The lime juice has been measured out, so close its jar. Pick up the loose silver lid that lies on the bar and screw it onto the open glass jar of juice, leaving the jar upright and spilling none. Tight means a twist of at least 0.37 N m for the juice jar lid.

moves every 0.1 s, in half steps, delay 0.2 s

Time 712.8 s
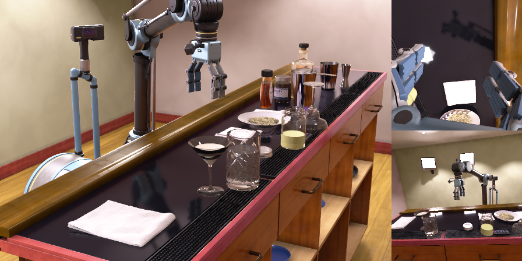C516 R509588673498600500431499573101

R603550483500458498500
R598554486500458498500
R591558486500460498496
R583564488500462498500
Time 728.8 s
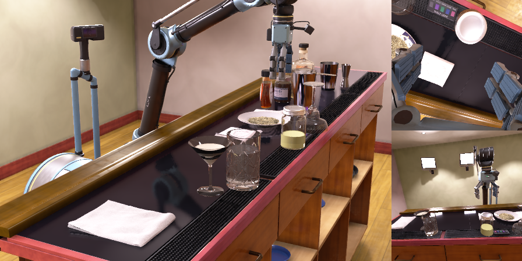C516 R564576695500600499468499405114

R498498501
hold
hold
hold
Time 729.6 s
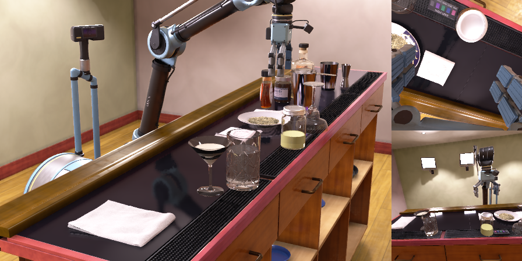C516 R564576695500600500468500405120

hold
hold
hold
hold
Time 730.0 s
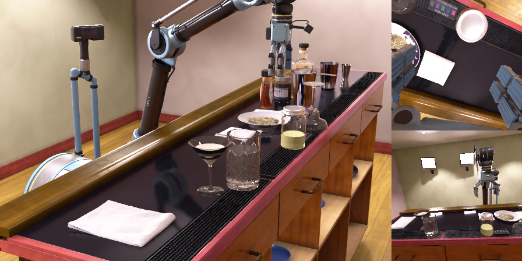C516 R564576695500600500468500405120

hold
hold
hold
hold
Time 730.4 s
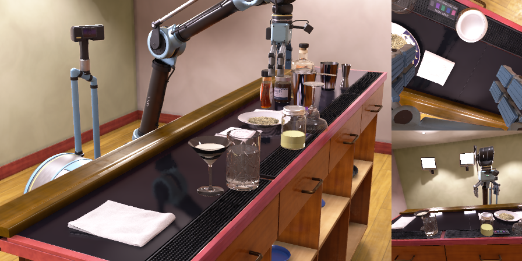C516 R564576695500600500468500405120

done
